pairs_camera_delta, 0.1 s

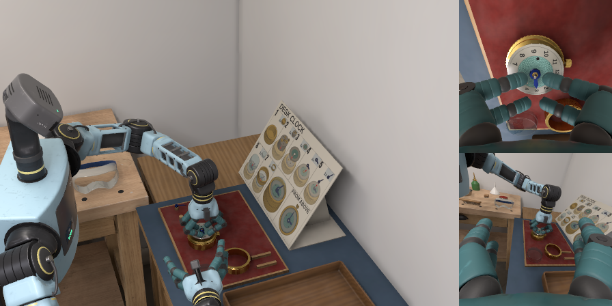R -76 245 1458, -19 -49 85, 96 -29 5, 112, tips 19 -66 131, 19 66 131, -19 66 131, -19 -66 131. L -76 239 1843, -1 83 55, 96 -16 24, 15, tips 19 15 109, 19 -16 109, -19 -13 109, -19 13 108. Base. Camera 1277, 0 -83 -56

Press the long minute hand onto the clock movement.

R: position x=+0 y=+0 z=+0 rotation rx=+0.0 ry=+0.1 rz=-0.1 | L: position x=-18 y=-34 z=+10 rotation rx=+0.0 ry=+13.7 rz=+9.2 grip=-1 thumb thumb_x=+0 thumb_y=+0 thumb_z=+0 index index_x=+0 index_y=+1 index_z=+0 middle middle_x=+0 middle_y=-3 middle_z=+0 ring ring_x=+0 ring_y=+2 ring_z=+1 | base forward=+0 left=+0 turn_left=+0.0
